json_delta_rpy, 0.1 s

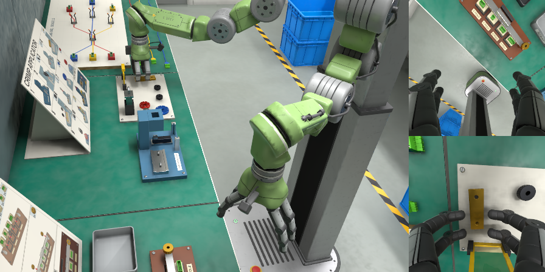R 498 -451 822, 0 0 -100, -3 100 0, 35, tips 18 -26 131, 18 25 130, -18 26 130, -18 -26 130. L 386 461 998, 0 0 -100, 65 -76 0, 126, tips 18 74 147, 18 -74 147, -18 -74 147, -18 74 147. Base. Camera 682 970 1681, -24 -74 -62, -96 26 7

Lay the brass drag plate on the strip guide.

{"right": {"position": {"x": 0.1, "y": 0.0, "z": -5.1}}}
